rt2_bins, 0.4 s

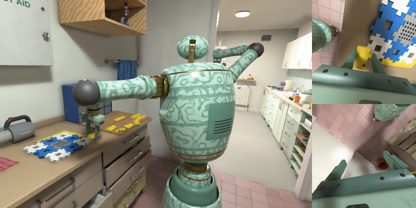R 326 -467 328, 0 0 -100, 0 100 0, 110. L 312 489 56, 10 7 -99, 76 64 12, 44. Base. Camera -579 627 445, 83 -50 -24, -51 -86 4

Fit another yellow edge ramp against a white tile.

0 128 128 128 128 128 128 0 117 141 115 128 128 126 168 128 128 128
